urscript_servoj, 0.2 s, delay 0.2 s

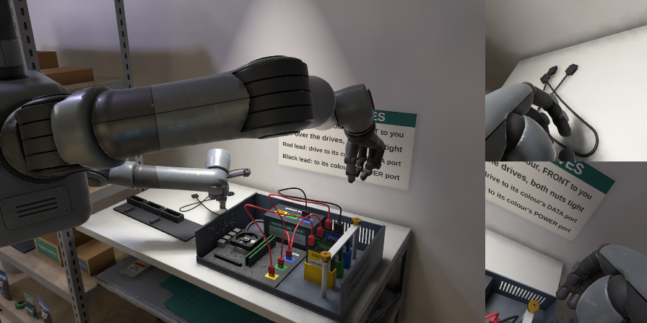R joints 88 64 -94 89 84 -40 43, 716 -199 278, -4 13 -99, 99 17 -2, 19, tips 17 29 123, 25 65 124, 6 64 125, -13 41 67. L joints 28 27 -39 78 2 -93 103, 609 269 43, 0 0 -100, -39 -92 0, 5, tips 18 -31 108, 25 -61 109, 6 -44 75, -13 -40 67. Torso joints 713. Base. Camera 10 -790 636, 51 79 -34, 83 -55 -3
servoj([1.5399, 1.1176, -1.6411, 1.5485, 1.4674, -0.6932, 0.7436]) # right
rq_move(205) # right
set_thumb([0.017, 0.029, 0.123]) # right
set_index([0.025, 0.065, 0.124]) # right
set_middle([0.006, 0.064, 0.125]) # right
set_ring([-0.013, 0.041, 0.067]) # right
servoj([0.4840, 0.4628, -0.6808, 1.3686, 0.0310, -1.6296, 1.7928]) # left
rq_move(242) # left
set_thumb([0.018, -0.031, 0.108]) # left
set_index([0.025, -0.061, 0.109]) # left
set_middle([0.006, -0.044, 0.075]) # left
set_ring([-0.013, -0.040, 0.067]) # left
set_torso([0.713])
set_base([0.000, 0.000, 0.0000])

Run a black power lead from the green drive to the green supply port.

servoj([1.5401, 1.1182, -1.6414, 1.5498, 1.4662, -0.6930, 0.7450]) # right
set_index([0.026, 0.065, 0.124]) # right
set_middle([0.006, 0.065, 0.125]) # right
set_ring([-0.013, 0.040, 0.066]) # right
servoj([0.4947, 0.4054, -0.6936, 1.2423, 0.0118, -1.5931, 1.8745]) # left
set_thumb([0.017, -0.031, 0.108]) # left
set_ring([-0.013, -0.041, 0.067]) # left
set_base([0.000, 0.000, -0.0001])
